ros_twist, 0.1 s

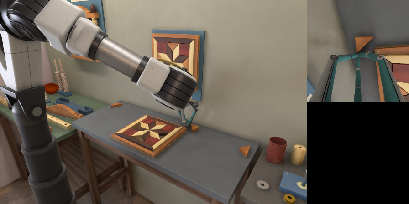R 612 -311 17, 39 0 -92, -68 67 -29, 0, tips 0 -5 200, 6 4 200, -6 4 200. Base. Camera -253 -787 563, 71 58 -40, 62 -78 -4

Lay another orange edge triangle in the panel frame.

twist: {linear: {x: -0.021, y: -0.082, z: 0.001}, angular: {x: 0.00, y: 0.00, z: 0.00}}
gripper: {position: 0.000}
thumb: {thumb_x: 0.000, thumb_y: 0.018, thumb_z: -0.010}
index: {index_x: -0.014, index_y: -0.009, index_z: -0.016}
middle: {middle_x: 0.018, middle_y: -0.013, middle_z: -0.015}
cmd_vel: {linear: {x: 0.000, y: 0.000}, angular: {z: 0.00}}
